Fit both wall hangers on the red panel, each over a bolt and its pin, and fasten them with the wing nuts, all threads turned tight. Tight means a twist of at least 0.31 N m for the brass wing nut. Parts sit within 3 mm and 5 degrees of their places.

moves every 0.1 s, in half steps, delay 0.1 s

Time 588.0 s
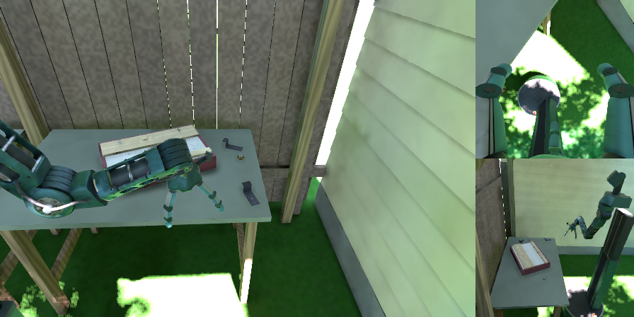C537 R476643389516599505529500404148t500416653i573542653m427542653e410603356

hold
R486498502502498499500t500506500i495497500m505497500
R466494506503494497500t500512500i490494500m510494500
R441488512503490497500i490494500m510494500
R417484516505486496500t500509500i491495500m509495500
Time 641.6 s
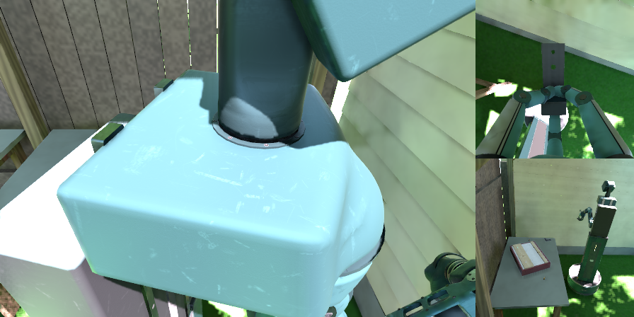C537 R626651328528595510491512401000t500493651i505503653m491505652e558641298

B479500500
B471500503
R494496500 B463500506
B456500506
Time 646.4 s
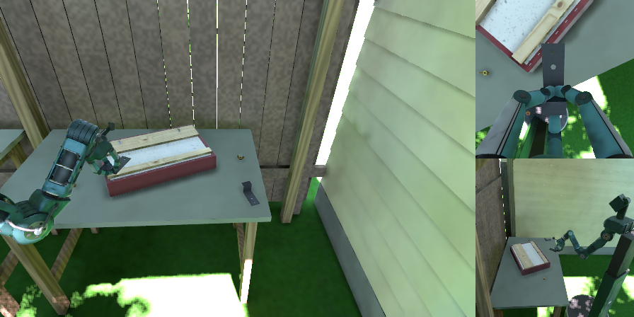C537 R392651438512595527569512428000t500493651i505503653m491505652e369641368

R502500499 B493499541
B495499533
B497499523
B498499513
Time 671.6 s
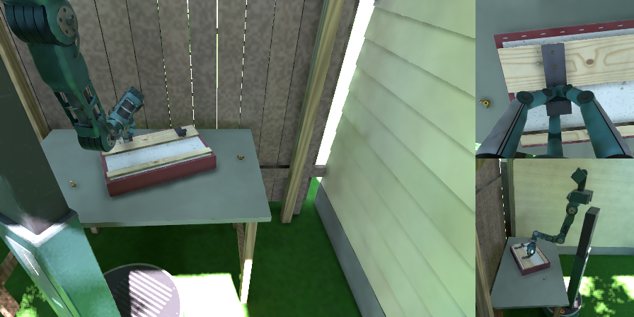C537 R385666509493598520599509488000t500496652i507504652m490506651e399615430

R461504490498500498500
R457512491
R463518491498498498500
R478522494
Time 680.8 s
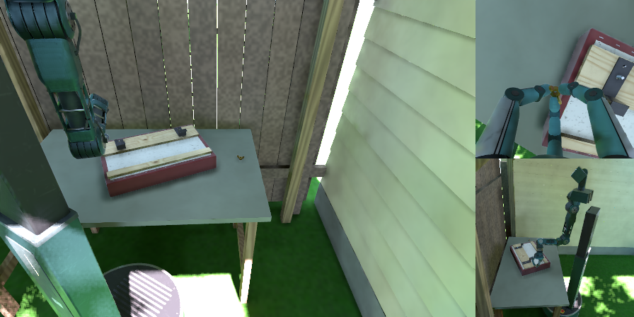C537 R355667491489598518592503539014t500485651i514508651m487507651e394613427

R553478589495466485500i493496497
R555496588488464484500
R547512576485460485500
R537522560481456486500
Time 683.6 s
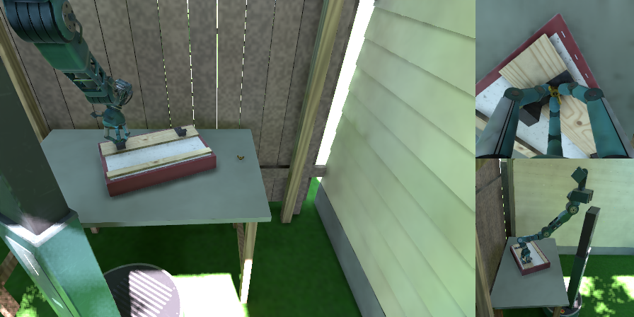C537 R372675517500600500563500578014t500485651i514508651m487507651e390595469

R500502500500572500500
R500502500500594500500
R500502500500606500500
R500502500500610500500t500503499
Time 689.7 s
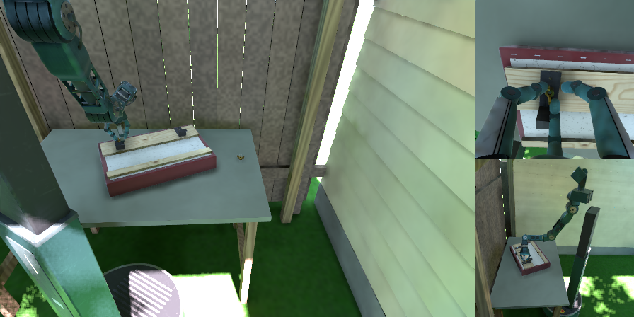C537 R374673519500600499598500480027t500478653i519511652m481511653e395607448

R504500489502612500500
R502500489502606498500t500502499
R500498492504580497500
R501498496504540499500
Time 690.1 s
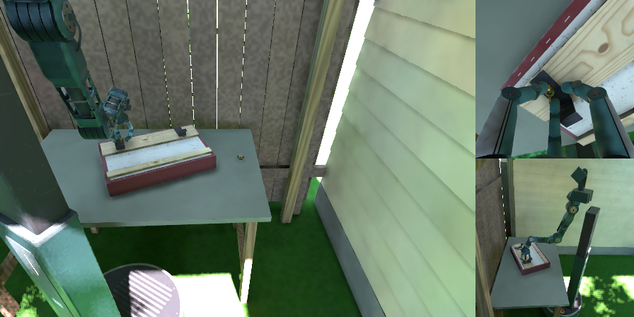C537 R374673517499600499555499416026t500479653i519511652m482511652e394611437

hold
Rt500501499m499501500
hold
hold
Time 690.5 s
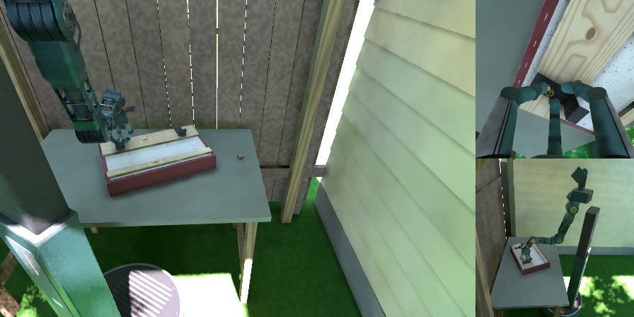C537 R375673517499600500546500411027t500478652i519511652m481511652e393612436

hold
hold
R502498498
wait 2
Rt500502500
R500498500500496498500
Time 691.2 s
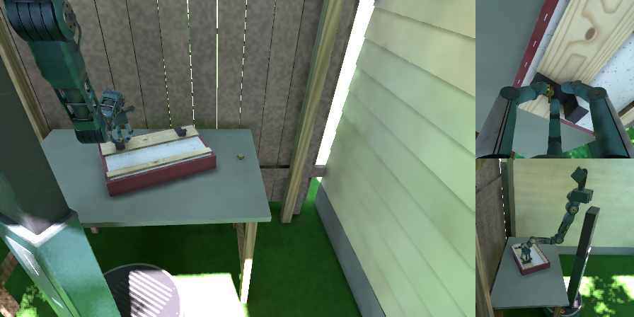C537 R375673516500600500547500411027t500478652i519511652m481511652e394612435

R500488502500472498500
R499480504500442500500
R500480508500416500500
R498484509498402500500t500499500
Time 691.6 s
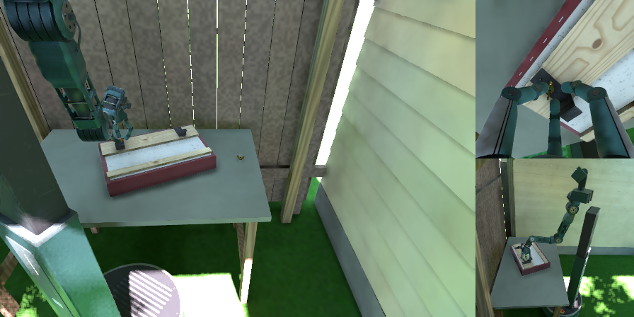C537 R374670517501600500576500435026t500479652i519511652m481511652e394610440

R496492509498396500500
R494496509500394502500
R491498508500394502500
R491500506500394500500
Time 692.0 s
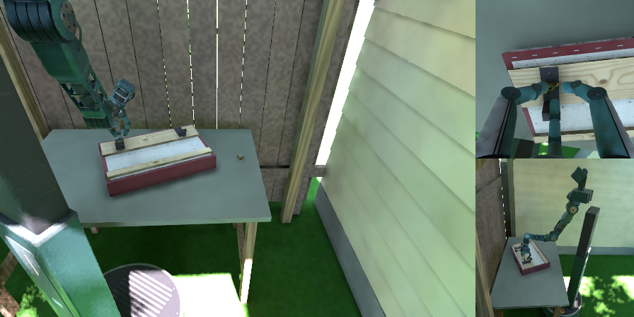C537 R373669519500600500600500496027t500478652i519511652m481511652e395607450

R491500504500394500500
R490500502498394500500
R489498498498394500500
R489498498500394500500
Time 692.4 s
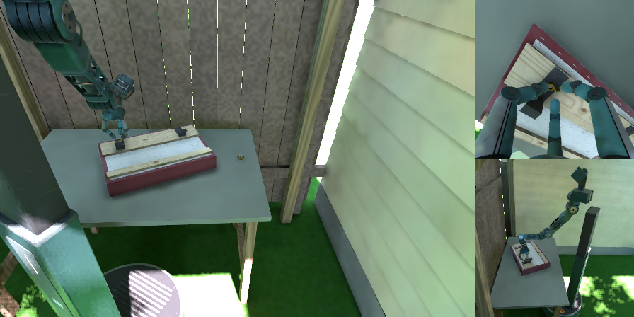C537 R371669519500600500567500574027t500478652i519511652m481511652e391595468

R491500496500396500500
R493500495498396500500
R492498493498394498500
R494498493496394499500
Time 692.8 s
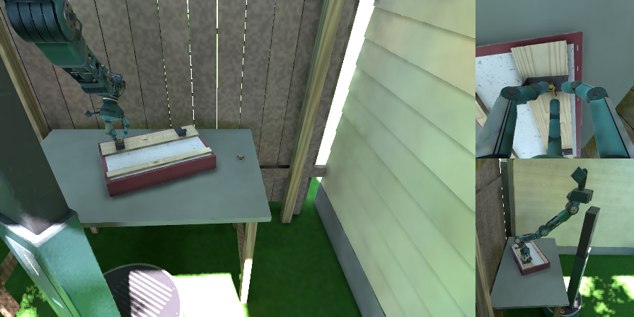C537 R370669518500600500506500600027t500478652i519511652m481511652e385588475

R496500491494394501500
R498502492494400501500
R500514490500428500500
R502526491506464501500
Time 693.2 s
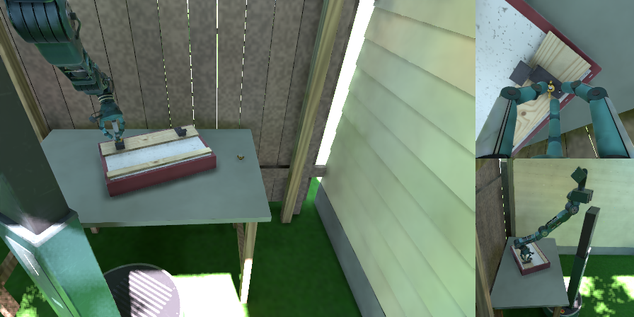C537 R369670516501600497434503575027t500478652i519511652m481511652e377587474

R501522496506508501500
R501512504504546501500
R500504510502580502500
R502502510500600502500
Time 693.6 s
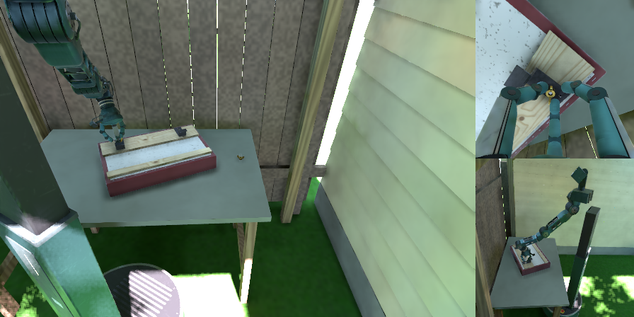C537 R369673517500600501457499590027t500478652i519511652m481511652e378585476

R506500509500608500500
R508500509500610500500
R509500506498612502500m500500501
R511500504498612502500
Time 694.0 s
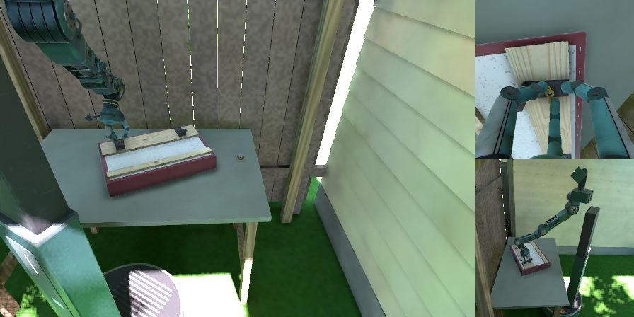C537 R370673519501600501534499594027t500478653i519511652m482511652e386587476

R511500502500612502500
R510500500500612500500m498501501
R510500498500610502500
R511500496500610502500m498501500
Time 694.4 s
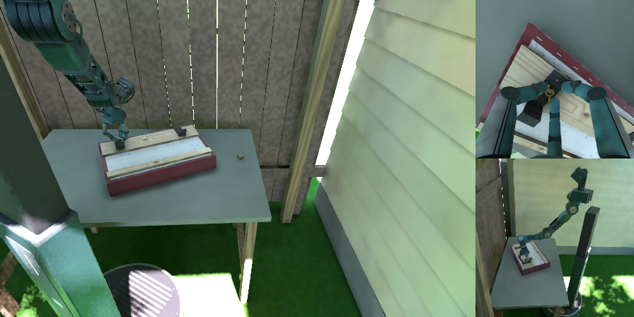C537 R372673519501600500587499549026t500478653i519511652m482510653e392596467

R511500494502612500500m498501500
R509500492502612500500
R506500491502612502500t500502499m497502500
R506500489502610500500m497502501
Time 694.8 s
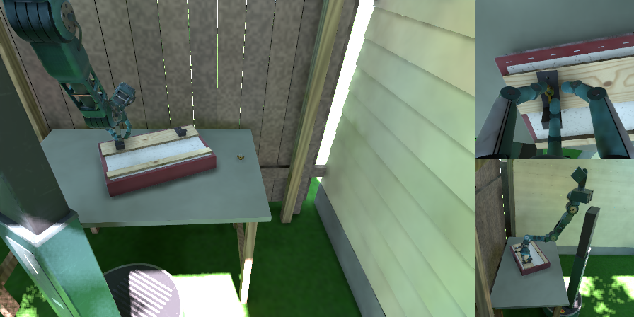C537 R374673518500600499592499462027t500477653i519511652m482510652e395608446

R504500489502608500500
R502500489502602500500
R501498494502568502500
R500498498502528500500t500503499m499500500
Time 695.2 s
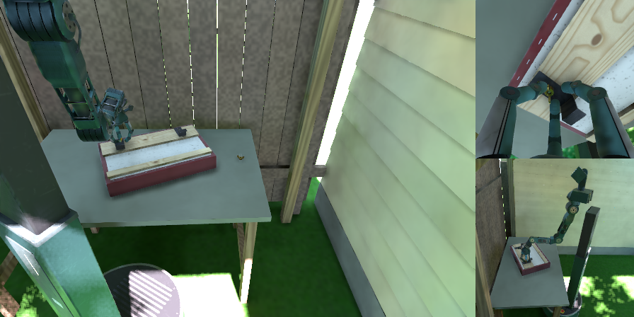C537 R375673516500600500549500413028t500477653i519511652m480512653e394611436

hold
R500500500
Rm501500500
R500498498500496500500
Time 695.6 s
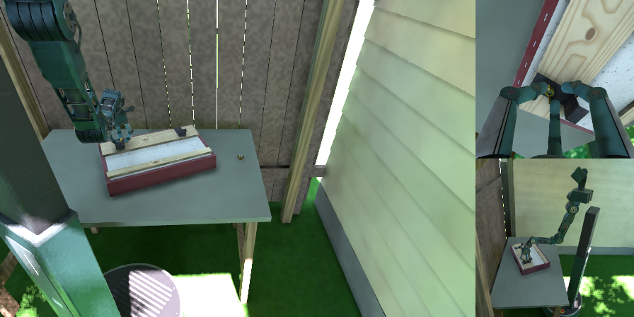C537 R375673517500600500546500411028t500478652i519511652m479512653e393612436

R500490500500474500500
R501480504500446500500m501499500
R500478508500418500500t500502500
R498484511500402500500t500499501
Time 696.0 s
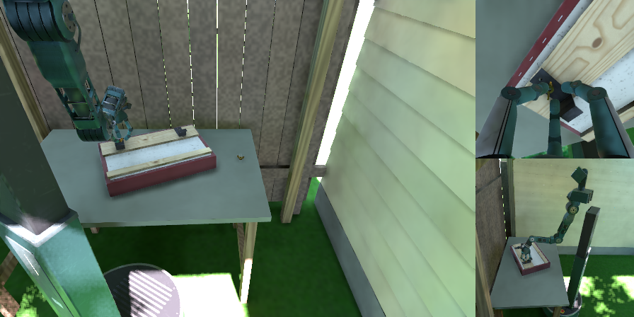C537 R375671517500600500568500427026t500480652i519511652m480511653e394611437

R496492511500394500500
R494496509500392500500
R491498508500392500500t500499500
R491500506498392500500
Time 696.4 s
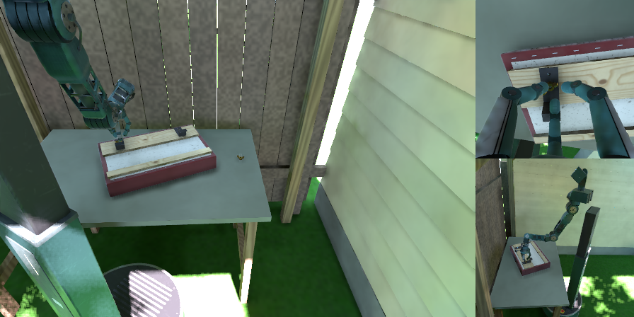C537 R373669519501600501600499505027t500479653i519511652m481511653e394605454

R490500502498392500500
R490498500498392500500
R489498498500392500500
R489498498500394500500
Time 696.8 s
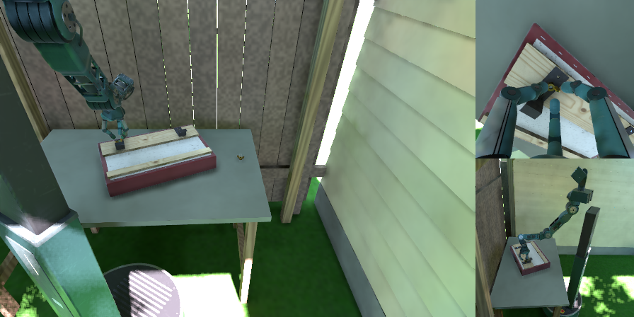C537 R371669519501600501566499575027t500478653i519511652m481511653e390595468

R491500496498394500500
R493500495498392500500
R492500493498392500500
R492500493498392500500
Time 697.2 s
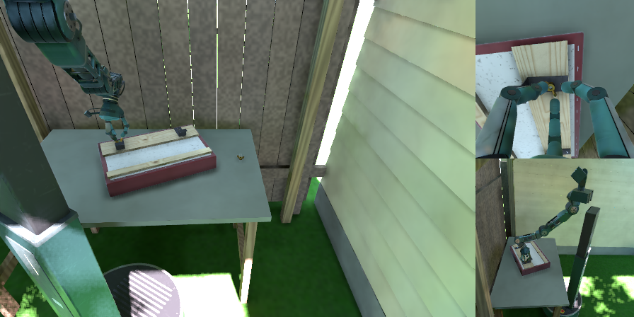C537 R370669518500600500494500600027t500478653i519511652m481511653e382586476

R496500493496392501500
R498500492496396499500
R500512490500424500500
R502524489504460501500
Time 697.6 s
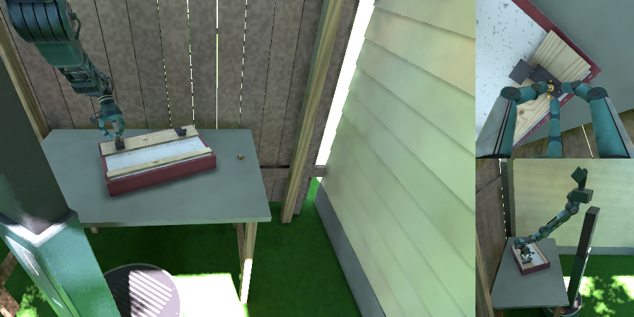C537 R369670516500600498431502572027t500478653i519511652m481511653e377589472

R503524495504504501500
R501514504502542500500
R500504510502578500500
R500500510502600502500
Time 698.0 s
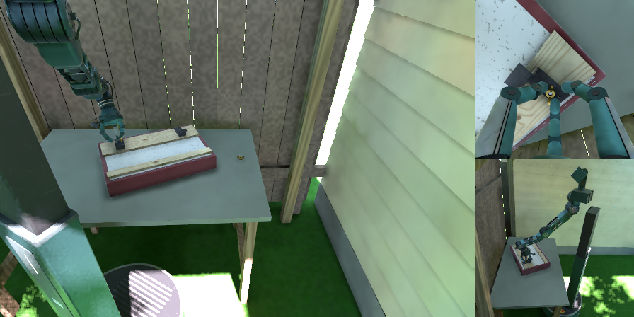C537 R369673517500600501451500587027t500478653i519511652m481511653e378586475

R504500509500610502500
R508500507498612502500
R509498506498612500500
R509500506498612500500
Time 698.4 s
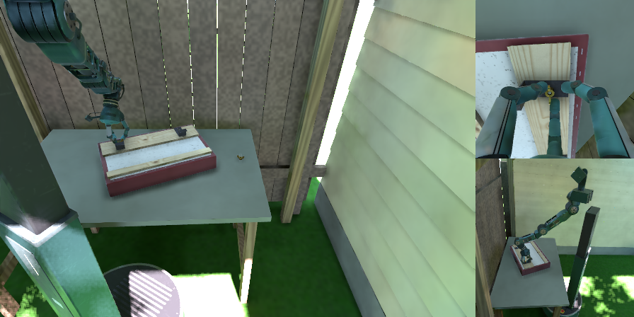C537 R370673519501600501528499596027t500478653i519511652m482511653e385586477

R511500504500612500500
R511500502500612502500
R512500498502612502500m499501500
R511500496502612500500
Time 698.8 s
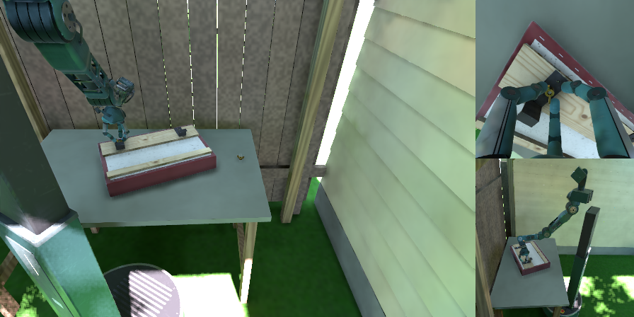C537 R372673519501600500589500545027t500477653i519511652m482510652e393599464

R511500494502612500500
R509500492502614502500m498501500
R506500491502614502500t500502499
R506500491502612500500
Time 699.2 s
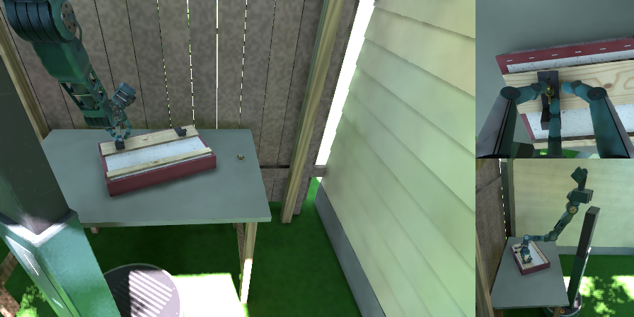C537 R374673518500600499594500465027t500477653i519511652m482510652e395608447

R504500489502608500500
R502498489502604500500m498501501
R501498494502572500500m498501501
R502498498502532500500
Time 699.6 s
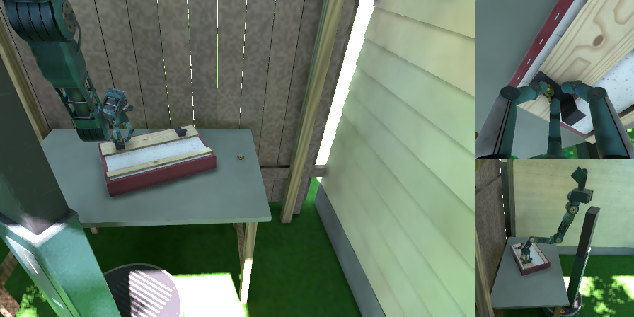C537 R374673517499600499550500413027t500478652i519511652m481511652e394611436

R502498500502508498500
R500500500
Rt500502500
hold
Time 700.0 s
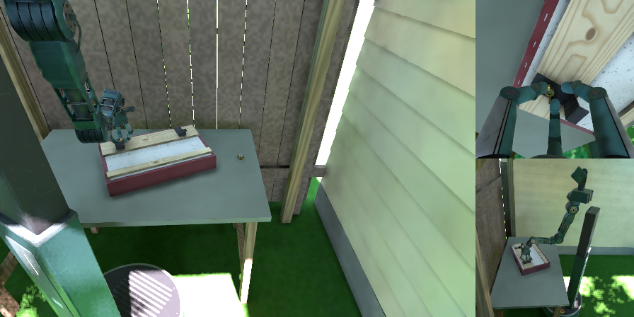C537 R375673517500600500546500411027t500478652i519511652m481511653e393612436

hold
R500492500500478500500
R500482502500450500500
R499478506500424500500m501500500
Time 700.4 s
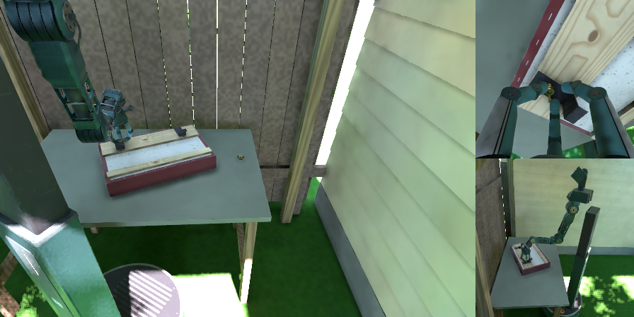C537 R374672517500600500561500421027t500479653i519511652m480512653e394611437

R498482511500406500500t500499500
R496490511500394500500
R494496509500392500500
R493498508500392500500
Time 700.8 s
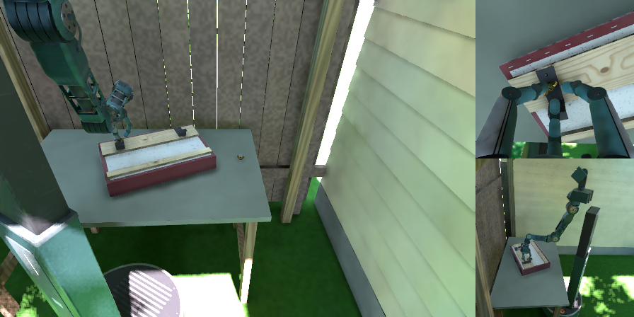C537 R374669518501600500598499482027t500478653i519511652m481511653e395607449

R491498506498394500500
R491500504498394500500
R490500502500392500500
R490500500500392500500
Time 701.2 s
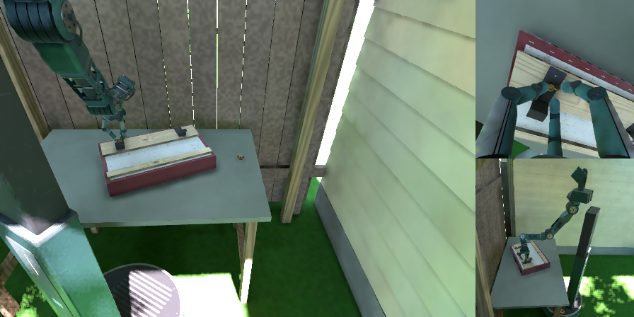C537 R372669519500600500588499548027t500478653i519511652m481511653e393600461

R489498498498394500500
R491498496498394500500
R491498494500392500500
R492500493500392500500
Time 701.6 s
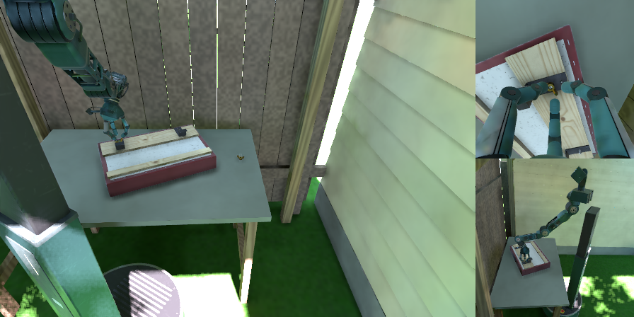C537 R370669518500600500518500598027t500478653i519511652m481511653e385588475

R494500493498394500500
R496500493496394499500
R496500493496394499500
R500510492498416500500
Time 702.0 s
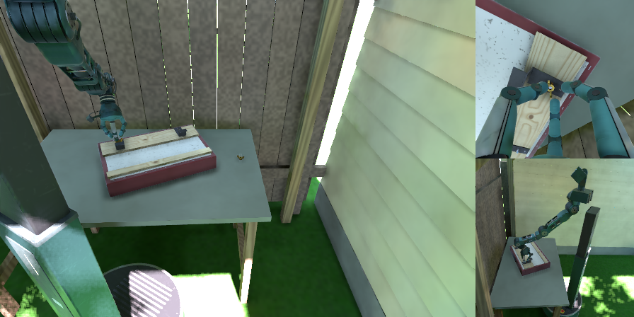C537 R369669517500600498444502583027t500478653i519511652m481511653e378587474

R502524489502450502500
R503524493504496501500
R500514500504536499500
R500506508502572500500
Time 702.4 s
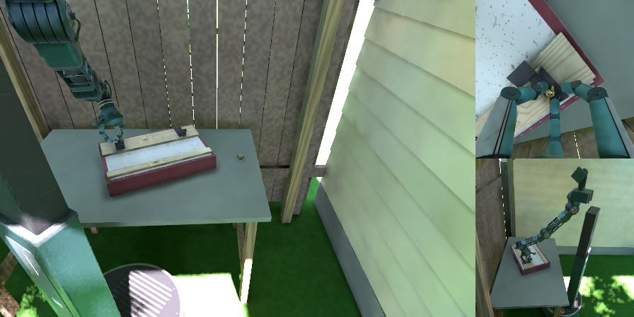C537 R369673516500600500436500577027t500478653i519511652m481511653e377589472

R500502510502596502500
R504500511500608502500
R506500509498612500500
R508498509498614500500
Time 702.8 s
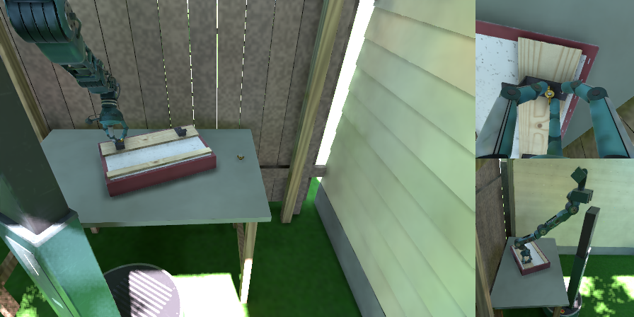C537 R369674518501600501505499600027t500478653i519511652m482511652e382582480

R509500506500612502500
R511500504500612502500
R513500501500612502500m499501500
R512500498500612502500
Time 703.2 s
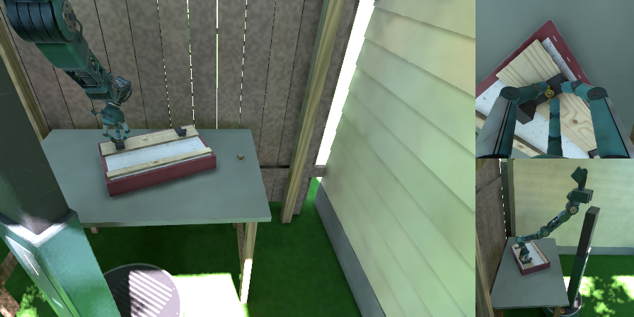C537 R371674519501600500569499572027t500477653i519511652m482510652e389592472

R511500496500612502500t500502499m498501500
R511500494500612500500
R511500492502612500500
R508498490502612500500
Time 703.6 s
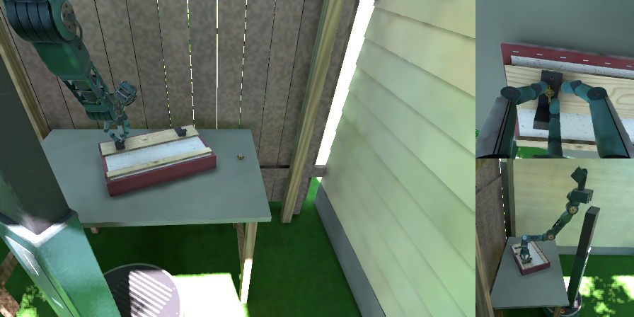C537 R374674519501600499599499489027t500478653i519511652m482511652e395606452

R506498489502612500500m498501501
R504500489502610500500
R504500489502606500500m498501501
R500498492504580499500m498501501
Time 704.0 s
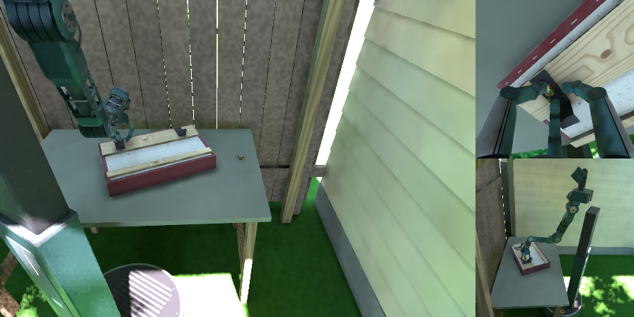C537 R375674517500600499562499421027t500477653i519511652m481511652e394611438

R499498496504540499500
hold
Rt500503499
hold
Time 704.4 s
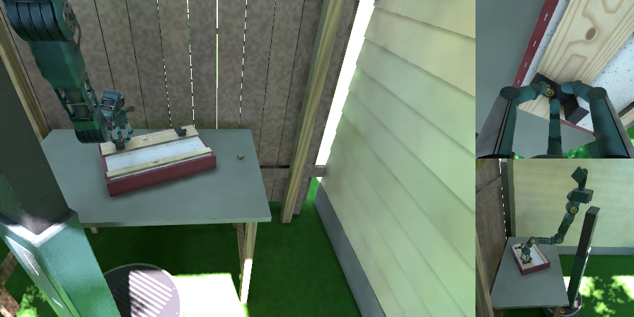C537 R375673516500600500547500412028t500478653i519511652m481511653e393612436

R500494500500484500500
R500484502500458500500
R501478506500430500500
R500480508500408500500t500500501m501499499
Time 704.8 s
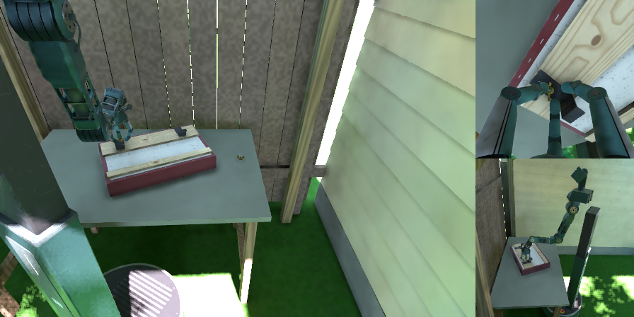C537 R375671517500600500570500428027t500480652i519511652m480512653e394611439

R496488511500396500500t500498501
R494496511500392500500
R492498510498392500500
R491498506498392500500
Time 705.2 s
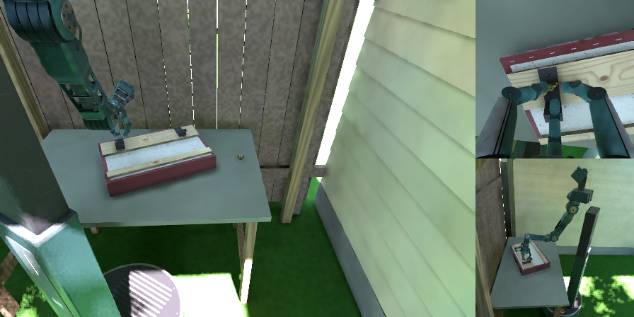C537 R373669519501600500600499497027t500478653i519511652m481511652e395605452

R490498502500392500500
R490500500500392500500
R490500500498392500500
R489500498498392500500
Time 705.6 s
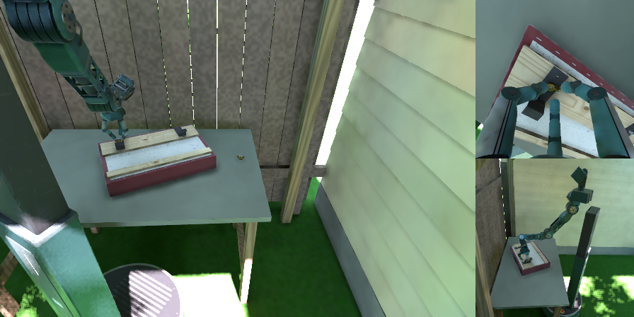C537 R372669519500600501579499562027t500478653i519511652m481511652e392599464

R491498496500394500500
R491500494500394500500
R492500493498394500500
R494498493498392500500
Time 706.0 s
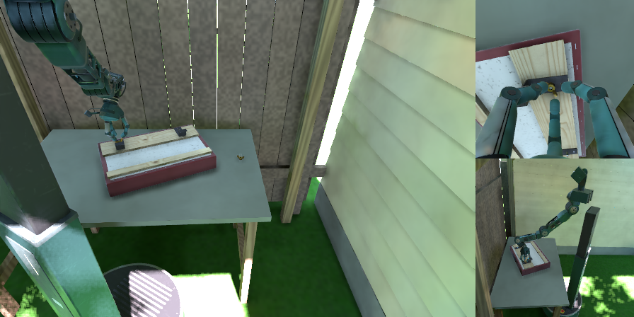C537 R370670518500600500502500600027t500478653i519511652m481511652e383587476

R495498495498392500500
R497500495498392498500
R500508492498412498500
R502522489500444500500
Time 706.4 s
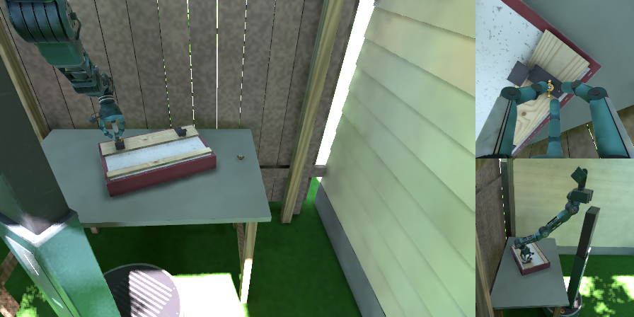C537 R369669517500600499439501579027t500478653i519511652m481511652e378587474

R503524493504486501500
R500518500504528501500
R499508506502564502500
R500502510502592502500
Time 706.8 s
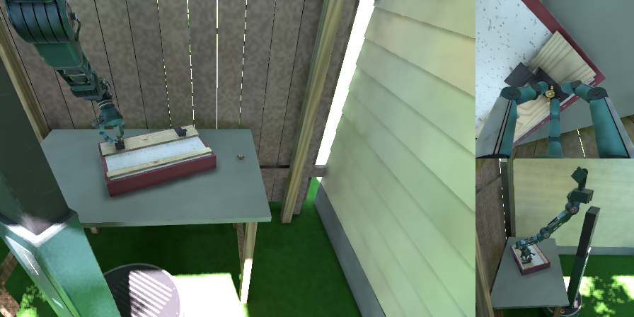C537 R369674516500600501445499583027t500478653i519511652m481511652e378587474

R502500510500608502500
R506498509498612500500m500500501
R508498509498612500500
R509500506498612500500
